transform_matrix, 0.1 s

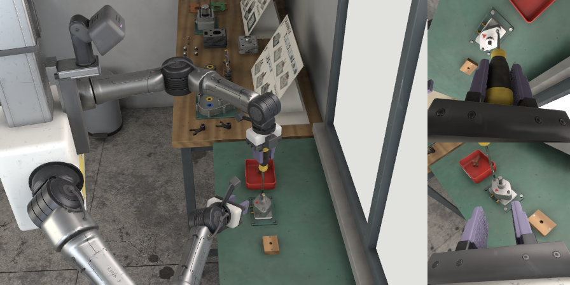R 509 -135 158, 64 64 -43, 71 -71 1, 36. L 623 2 210, 1 0 -100, 94 34 1, 29. Base. Camera 249 -1225 1280, 14 77 -62, 98 -21 -4
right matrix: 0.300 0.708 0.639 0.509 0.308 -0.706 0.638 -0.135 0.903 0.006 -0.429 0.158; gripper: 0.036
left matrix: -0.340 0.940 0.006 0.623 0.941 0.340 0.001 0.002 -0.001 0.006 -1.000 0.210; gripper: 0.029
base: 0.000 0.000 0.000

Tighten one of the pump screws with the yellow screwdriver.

right matrix: 0.300 0.708 0.639 0.508 0.307 -0.706 0.638 -0.135 0.903 0.005 -0.429 0.158
left matrix: -0.748 0.664 0.002 0.624 0.664 0.748 -0.006 0.004 -0.006 -0.003 -1.000 0.211; gripper: 0.000
